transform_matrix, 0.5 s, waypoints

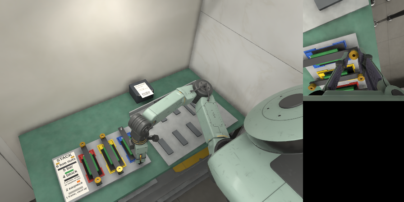R 509 218 81, 0 0 -100, -95 30 0, 26. Base. Camera 62 479 1021, 56 -39 -73, -53 -84 4
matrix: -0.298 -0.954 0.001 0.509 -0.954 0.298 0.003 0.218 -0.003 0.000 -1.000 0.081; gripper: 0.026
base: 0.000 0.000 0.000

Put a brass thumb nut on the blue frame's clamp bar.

matrix: -0.300 -0.954 0.002 0.509 -0.954 0.300 0.002 0.218 -0.003 -0.001 -1.000 0.073; gripper: 0.024
